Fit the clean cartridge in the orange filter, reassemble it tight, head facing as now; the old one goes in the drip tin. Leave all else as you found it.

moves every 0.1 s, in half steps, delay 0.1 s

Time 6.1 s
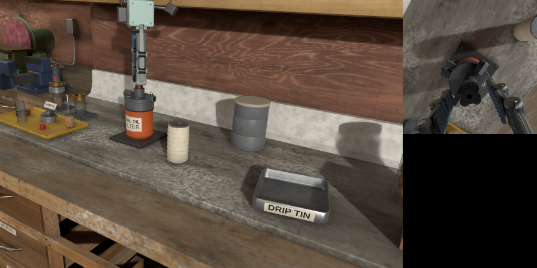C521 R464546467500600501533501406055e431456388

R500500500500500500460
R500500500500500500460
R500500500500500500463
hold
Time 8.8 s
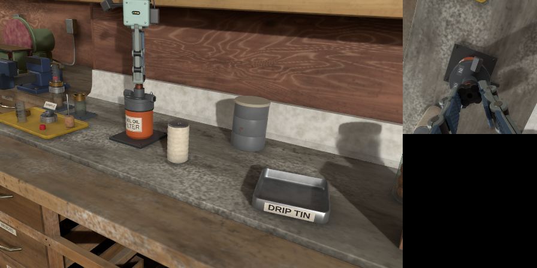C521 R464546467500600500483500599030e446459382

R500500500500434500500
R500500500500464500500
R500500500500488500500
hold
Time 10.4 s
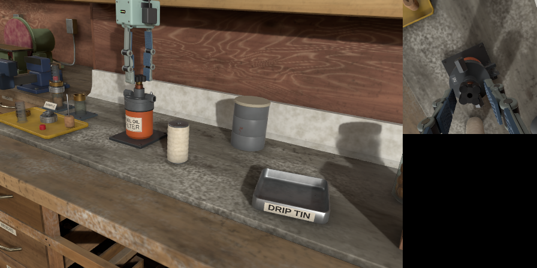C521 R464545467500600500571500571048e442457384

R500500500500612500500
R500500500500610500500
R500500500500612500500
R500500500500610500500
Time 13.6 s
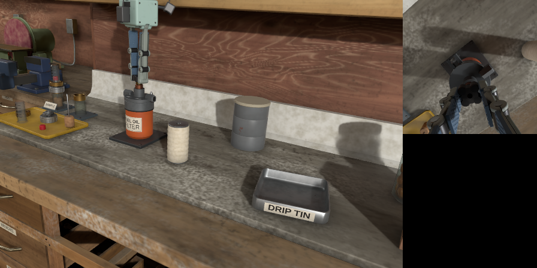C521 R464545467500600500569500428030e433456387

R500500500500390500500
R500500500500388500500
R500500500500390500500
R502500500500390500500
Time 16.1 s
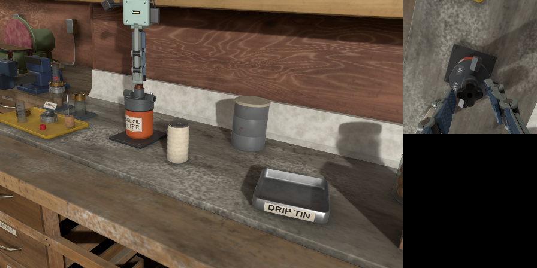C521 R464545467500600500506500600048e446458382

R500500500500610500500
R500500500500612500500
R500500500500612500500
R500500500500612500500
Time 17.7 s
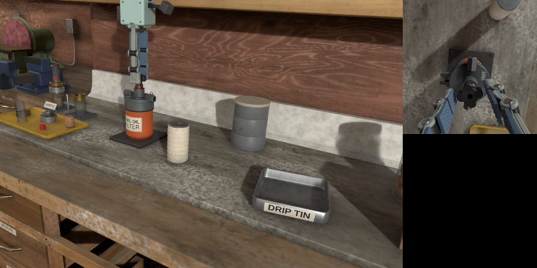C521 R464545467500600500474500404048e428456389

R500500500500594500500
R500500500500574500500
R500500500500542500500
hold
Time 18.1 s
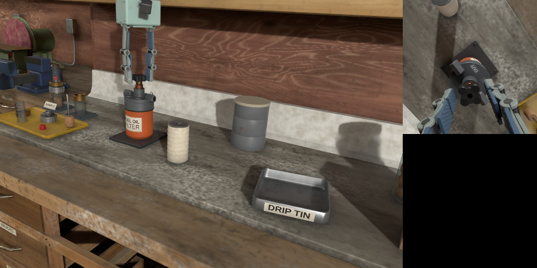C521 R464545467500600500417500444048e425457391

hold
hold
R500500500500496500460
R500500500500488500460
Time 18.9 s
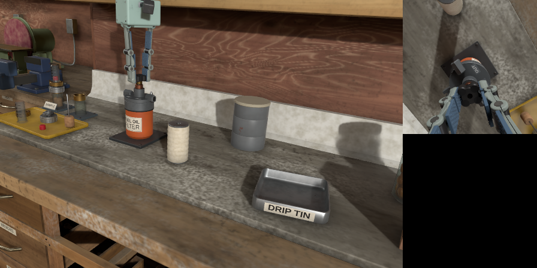C521 R464545467500600500430500428030e426457390

R500500500500390500500
R500500500500390500500
R500500500500388500500
R500500500500388500500
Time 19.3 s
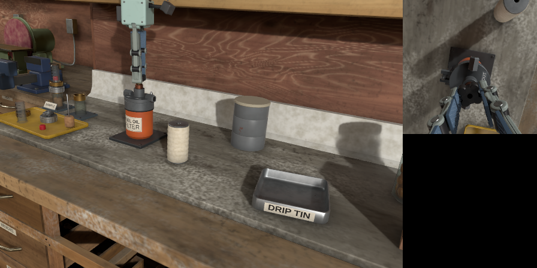C521 R464545467500600500503500400030e430456389

R500500500500388500500
R500500500500390500500
R500500500500390500500
R500500500500390500500
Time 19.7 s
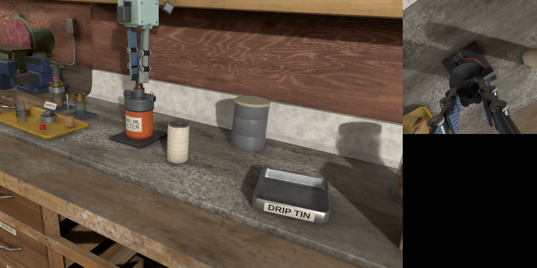C521 R464545467500600500577500436030e434456387

R500500500500390500500
R500500500500388500500
R500500500498388500500
R502500500498390500500
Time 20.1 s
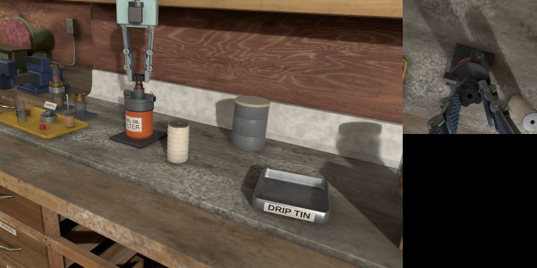C521 R464545467500600500599500513030e438456385

R502500500500390500500
R502500500500388500500
R502498500498390500500
R502496500500390500500
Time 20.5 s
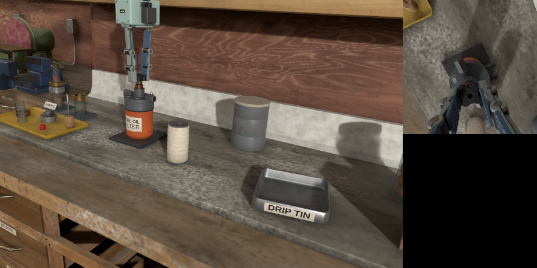C521 R464545467500600500556500583030e443457383

R502496500500390500500
R502494500500392500500
R502492500500406500500
R502492500500424500500
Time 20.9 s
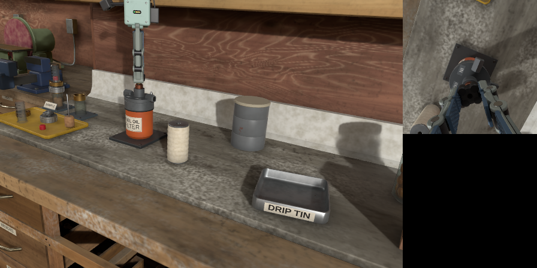C521 R464545467500600500478500598030e447459382

R502492500500458500500
hold
R502492500500498498500
hold
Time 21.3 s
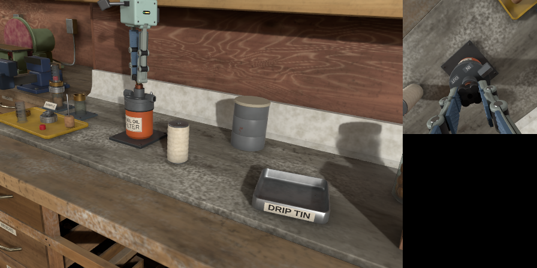C521 R464545467500600500445499583030e449459381

hold
R502492500500506498518
R502492500500514500500
R500492500500536500500
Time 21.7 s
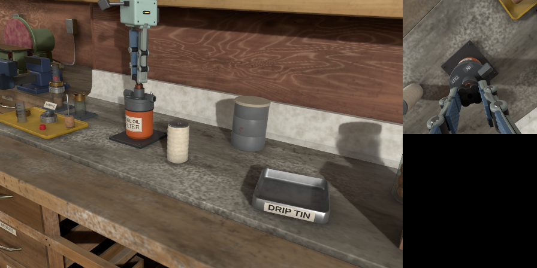C521 R464545467500600500444500583030e449459381

R498502500498560500500
R498504500498584498500
R498502500500602500500
R498500500500610500500
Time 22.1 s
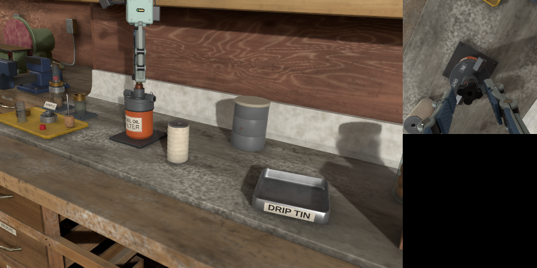C521 R465544467500600500485500599048e447459382

R500500500500612500500
R500502500500612500500
R500502498500610500500
R500500500500612500500
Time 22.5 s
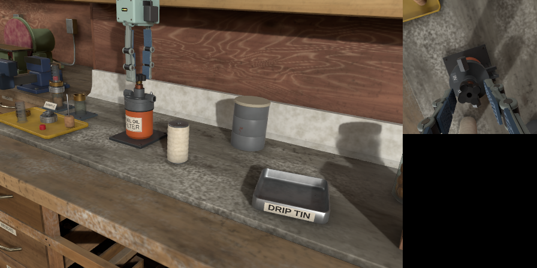C521 R464544467500600500563500578048e442457384

R500500500500610500500
R500500500500612500500
R500500500500610500500
R500500500500610500500
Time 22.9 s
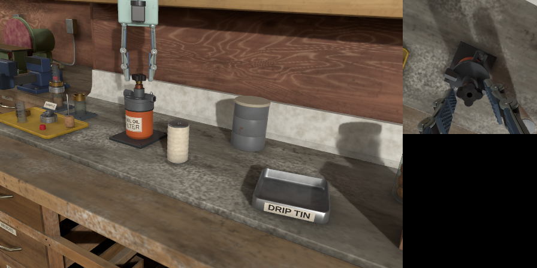C521 R464545467500600500599500516048e438456385

R500502500500610500500
R500502500498610500500
R500500500498612500500
R500502500500612500500
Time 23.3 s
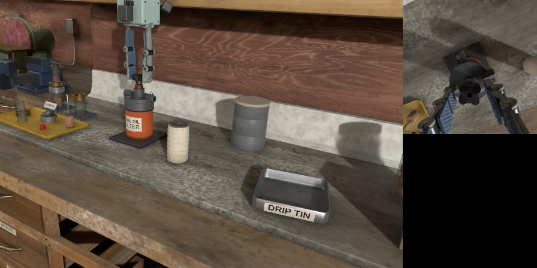C521 R464545467500600500571500430048e434456387

R500502500500612500500
R500500500500610500500
R500500500500610498500
R500500500500610498500
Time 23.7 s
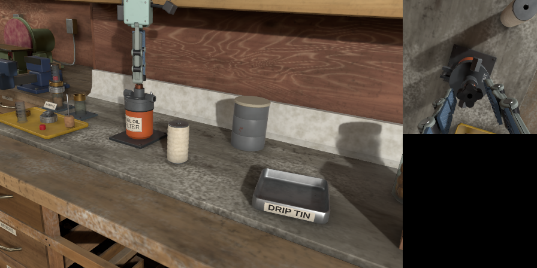C521 R464545467500600500505500400048e429456389

R498502500500610500500
R500502500500594500500
R500500500500572500500
R500500500500542500500
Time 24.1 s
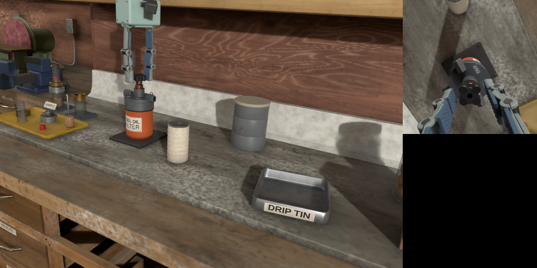C521 R464545467500600500426500433048e425457391

hold
R500500500
hold
hold
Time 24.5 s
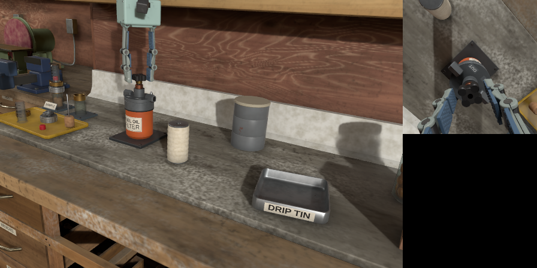C521 R464545467500600500415500448048e424457391

hold
R500500500500496500460
R500500500500488500460
R502500500500466500460
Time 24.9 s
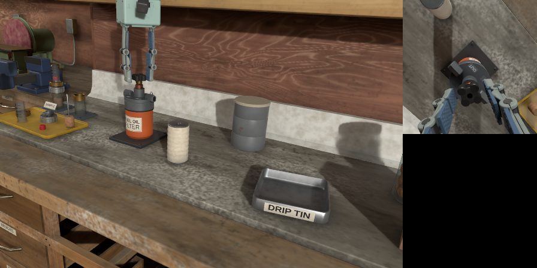C521 R464545467500600500416500445044e424457391

R502500500500440500461
R500500500500416500500
R500500500500398500500
R500500500500392500500
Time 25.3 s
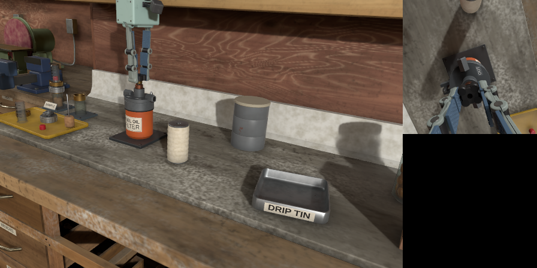C521 R464545467500600500453500412030e427457390

R500500500500388500500
R500500500500388500500
R500500500500388502500
R500500500500390502500
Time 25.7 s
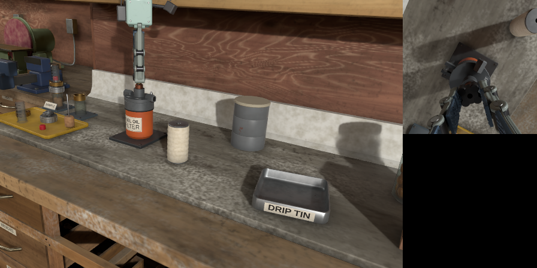C521 R464545467501600500535500406030e431456388

R500500500500390500500
R500500500500390500500
R500500500500388502500
R500500500500388500500
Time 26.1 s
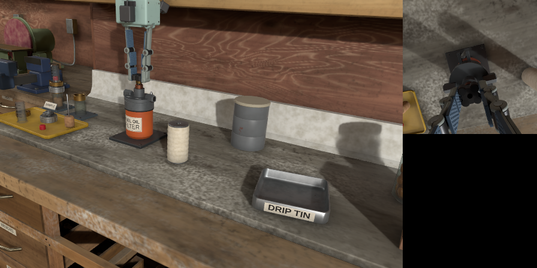C521 R464545467500600500593500463030e435456386

R502500500500390500500
R502500500498390500500
R502500500498388500500
R502500500498388500500
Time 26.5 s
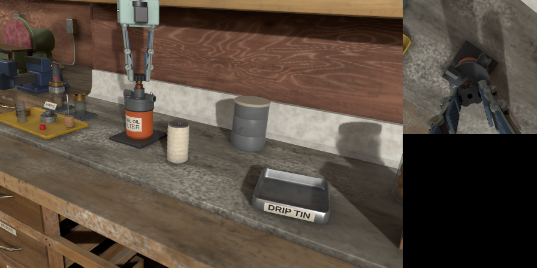C521 R464545467500600500594499534030e440456384

R502498500498390500500
R502498500498390500500
R502496500498390500500
R502496500500388500500
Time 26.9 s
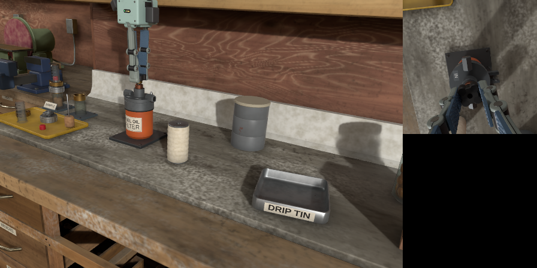C521 R464545467500600500528500596030e444457383

R502494500500392500500
R502492500500406500500
R502492500500428498500
R502492502500458498500
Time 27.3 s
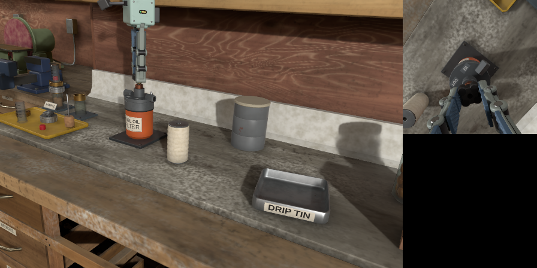C521 R464545467500600500455500589030e448459381

hold
hold
hold
R502492500500506498518
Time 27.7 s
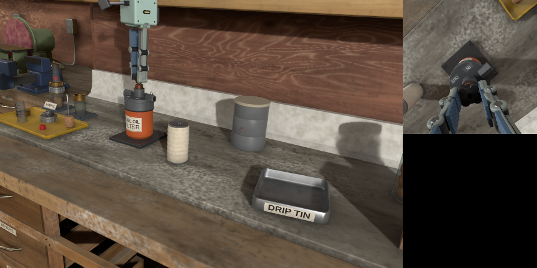C521 R464545467500600500444500583030e449460381

R502492500500514498500
R498496500498536500500
R496502501498562500500
R498502500500586500500
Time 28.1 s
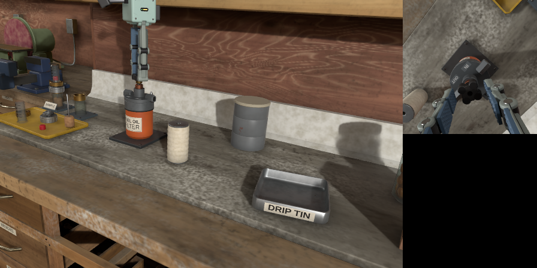C521 R464544467500600500462500592048e448459382

R500500500500602500500
R500502500500608500500
R500502500500610500500
R500500498500612500500
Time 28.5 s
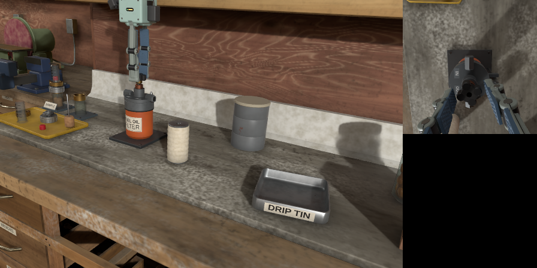C521 R464544467500600500536500593048e444458383

R500500500500612500500
R500502500500610500500
R500500500500610500500
R500500500500612500500
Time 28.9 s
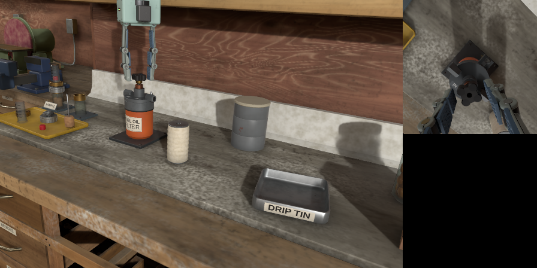C521 R464544467500600500589500545048e440456384

R500500500500612500500
R500502500500610500500
R500502500500612500500
R500500500498610500500
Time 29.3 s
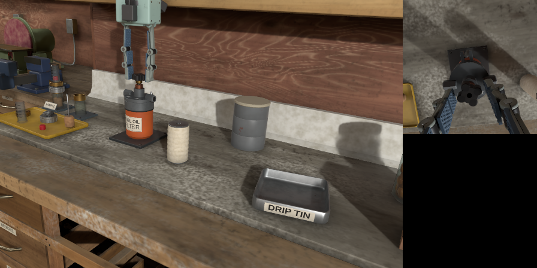C521 R464544467500600501589500454048e436455386

R498500500498610500500
R500502500500612500500
R500502500500610498500
R500500500500610500500
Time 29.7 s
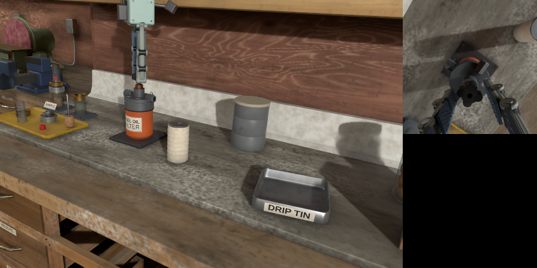C521 R464545467500600500525500403048e431456388

R498502500500610500500
R502502500500610500500
R500500500500610500500
R500500500500596498500
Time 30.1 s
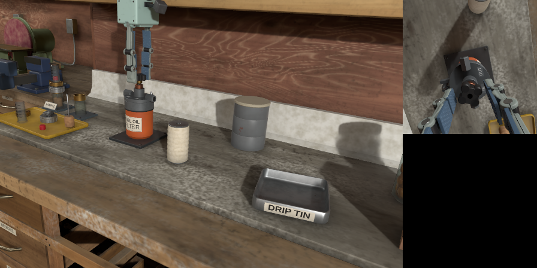C521 R464545467500600500455500411048e427456390

R500500500500574498500
R498500500500542500500
hold
hold
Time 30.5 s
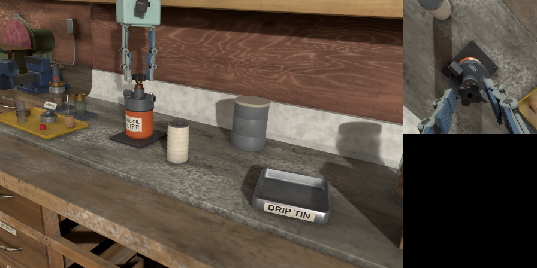C521 R464545467500600500414500449048e424457391

hold
R500500500500496500460
R500500500500490500460
R502500500500480500460
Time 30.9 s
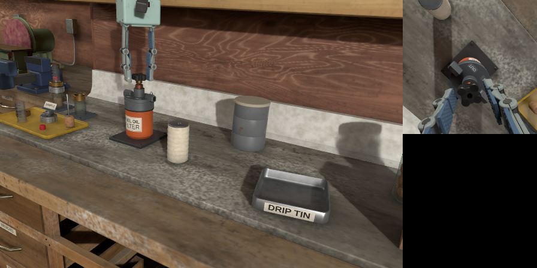C521 R464545467500600500415500447043e424457391

R502500500500466500462
R500500500500436500500
R500500500500406500500
R500500500500392500500
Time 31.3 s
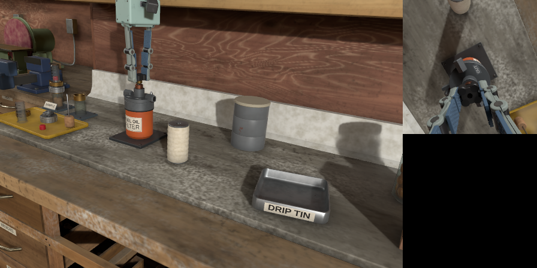C521 R464545467500600500441500419030e426457390

R500500500500390500500
R500500500500388500500
R500500500500388500500
R500498500500388502500
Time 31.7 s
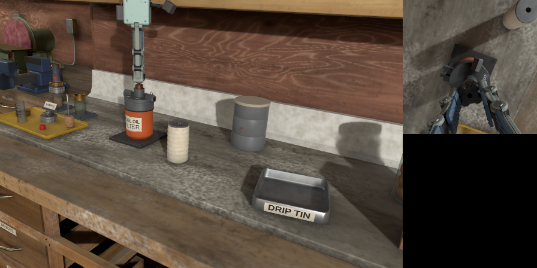C521 R464545467500600500509500400030e430456388

R500498500500388502500
R500496500500390500500
R500494500500394500500
R500494500500422500500
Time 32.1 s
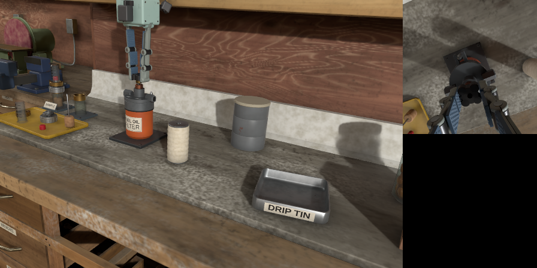C521 R464545467500600500586500449030e434455386

R500492500500452500500
R502492500500478500500
hold
hold
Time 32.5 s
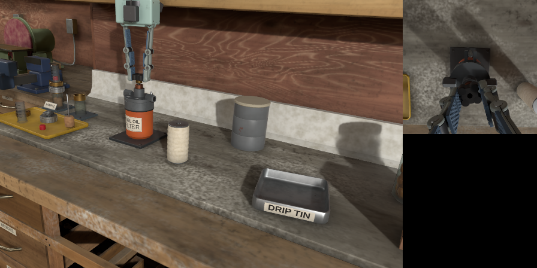C521 R464545467500600500597500477030e436455385

R500492500500484500500
R500492500500462500500
R500492500500432500500
R500492500500406500500
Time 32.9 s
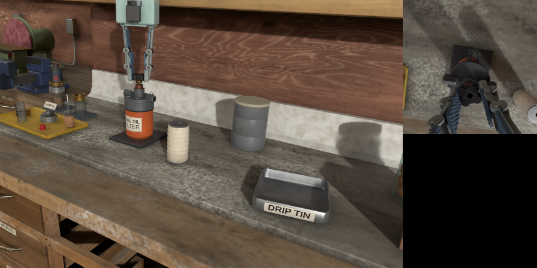C521 R464545467500600500600500491030e437455385

R502492500498394500500
R502492500498388500500
R500492500498388500500
R500492500498388500500
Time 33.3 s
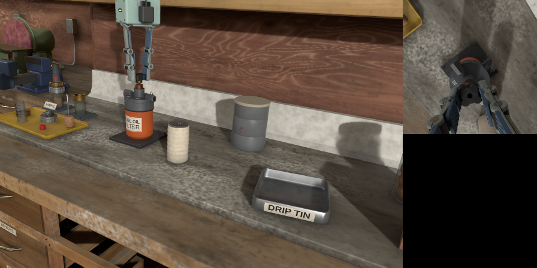C521 R464545467500600500571500571030e441456384

R500492500498390500500
R502492500500390500500
R502492500500388500500
R500492500500394500500
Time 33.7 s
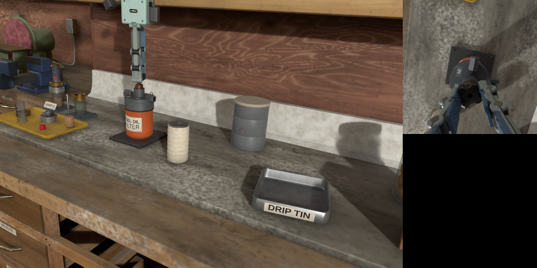C521 R464545467500600500495500600030e446458382

R500492500500420500500
R500492500500450500500
R500492500500476498500
hold
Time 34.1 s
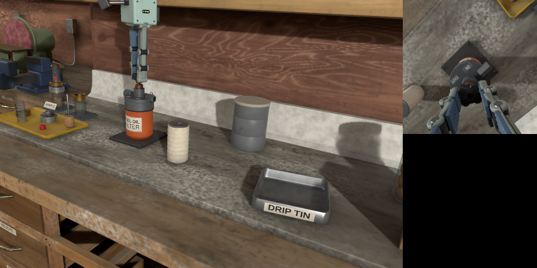C521 R464545467500600500448499585030e449459381

hold
R500492500500504498518
R500492500500512498500
R500494500498536500500
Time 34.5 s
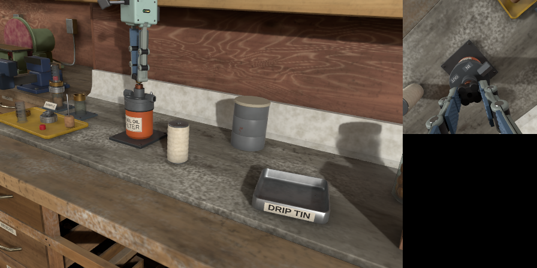C521 R465544467500600501447499585035e449459381

R498504498498562500500
R500506498500588500500
R498502498500604500500
R500500500500608500500
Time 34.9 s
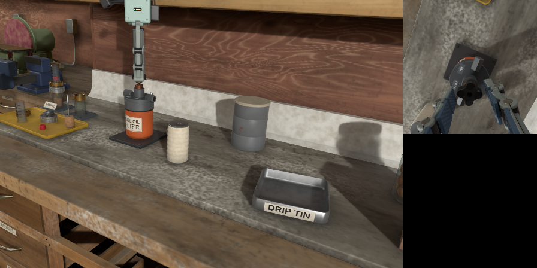C521 R464544467500600500496500600048e446458382

R500500502500610500500
R500502500500612500500
R500502498500612500500
R500502498498610500500
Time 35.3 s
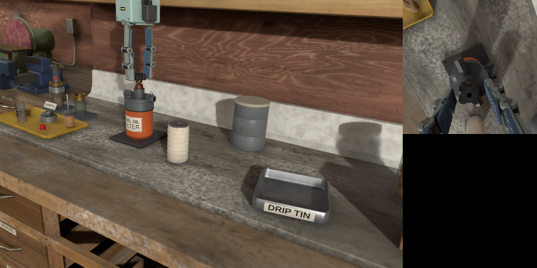C521 R464544467500600501571500570048e442457383

R500500500500612500500
R500500502500610500500
R500500500500610500500
R500502500500610500500
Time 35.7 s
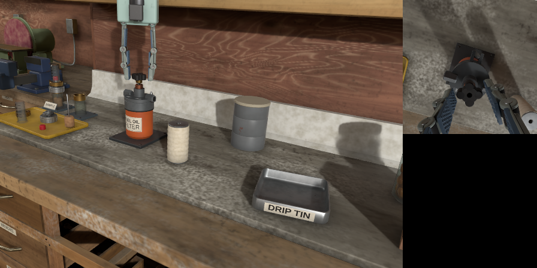C521 R464544467500600500600500494048e438456385

R500502500500612500500
R500500500500612500500
R500500500500610500500
R500500500500612500500
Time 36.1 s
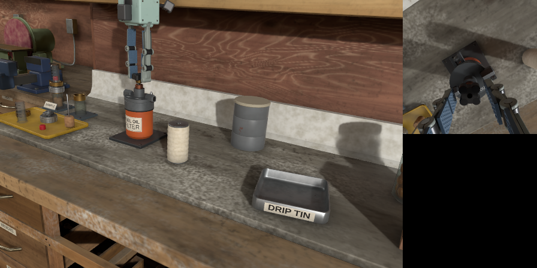C521 R464544467500600500570500429048e433455387

R500502500500612500500
R500502500500610500500
R500500500500610500500
R500500500500612500500
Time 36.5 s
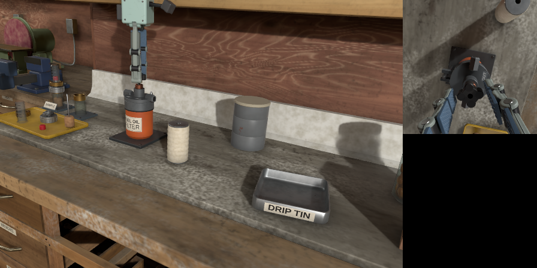C521 R465544467500600500483500401048e429456389

R498500500500608500500
R500502500500594500500
R500500500500574500500
R500500500500544500500
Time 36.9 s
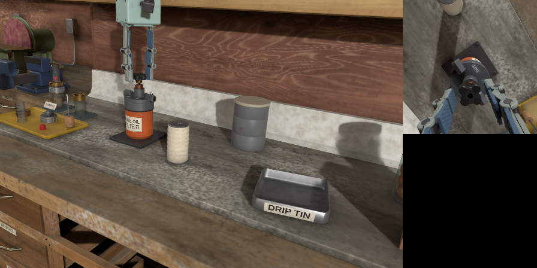C521 R464545467500600500425500434048e425456390

hold
hold
hold
R500500500500496500460
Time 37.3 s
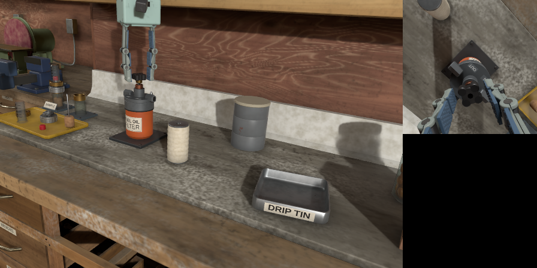C521 R464545467500600500414500450048e424457391

R500500500500490500460
R500500500500480500460
R500500500500466500460
R500500500500434500500
